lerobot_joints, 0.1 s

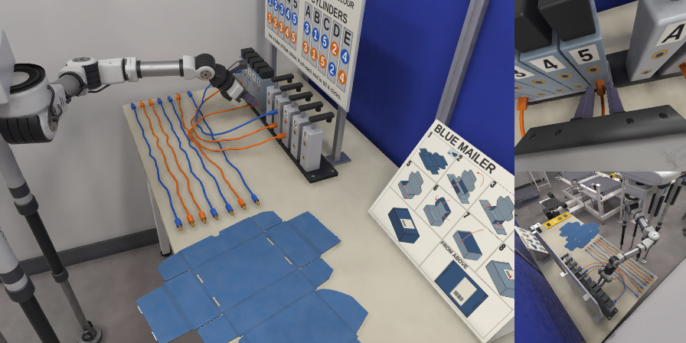R joints -76 79 91 88 117 45 -22, 879 303 72, 72 5 -70, 6 -100 -1, 22. Torso joints 649. Base. Camera 447 -968 847, 26 73 -63, 94 -33 0
{"j1.pos": -75.9, "j2.pos": 79.3, "j3.pos": 90.8, "j4.pos": 87.9, "j5.pos": 116.9, "j6.pos": 45.3, "j7.pos": -22.5, "grip.pos": 20, "t1.pos": 649.0, "forward.pos": 0.0, "left.pos": 0.0, "turn_left.pos": 0.0}

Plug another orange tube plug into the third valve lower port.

{"j1.pos": -78.2, "j2.pos": 81.6, "j3.pos": 89.1, "j4.pos": 93.3, "j5.pos": 119.7, "j6.pos": 49.9, "j7.pos": -30.0, "grip.pos": 20, "t1.pos": 649.0, "forward.pos": 0.1, "left.pos": 0.0, "turn_left.pos": 0.0}
